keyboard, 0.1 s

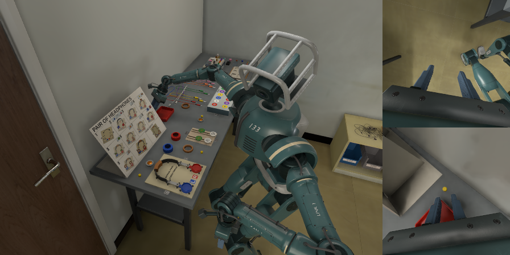R -252 886 1301, -49 82 -31, -53 0 85, 24. L 116 883 455, -1 100 0, 39 0 92, 57. Base. Camera 950, 0 62 78, 100 0 0

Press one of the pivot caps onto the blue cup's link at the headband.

R> a8 f6 s6
